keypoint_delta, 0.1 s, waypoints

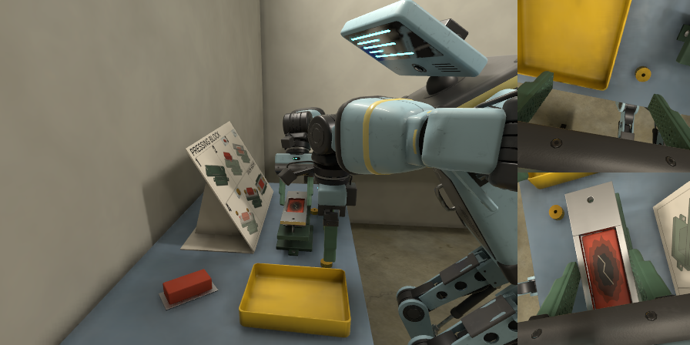R 84 321 771, -9 86 -50, -98 0 18, 57. L 128 318 569, -1 100 0, 18 0 98, 110. Base. Camera 1229, -1 30 95, 100 3 0

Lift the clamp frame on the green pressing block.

R501475502489500503510500497 L500500501498500498502499498 B500500500
